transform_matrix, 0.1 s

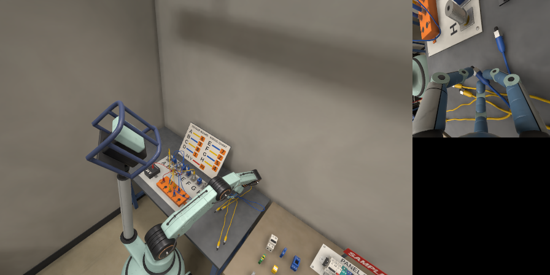R 521 -2 36, -46 45 -76, 54 -53 -65, 19, tips 0 -25 147, 12 5 146, -13 7 146. Base. Camera -209 -363 1191, 60 48 -64, 67 -74 7
matrix: 0.702 0.543 -0.461 0.521 0.712 -0.535 0.454 -0.002 0.000 -0.647 -0.762 0.036; gripper: 0.019; thumb: 0.000 -0.025 0.147; index: 0.012 0.005 0.146; middle: -0.013 0.007 0.146
base: 0.000 0.000 0.000

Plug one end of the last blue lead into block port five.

matrix: 0.701 0.542 -0.462 0.507 0.713 -0.535 0.454 -0.003 -0.001 -0.648 -0.761 0.082; gripper: 0.004; index: 0.003 0.005 0.143; middle: -0.006 0.006 0.144
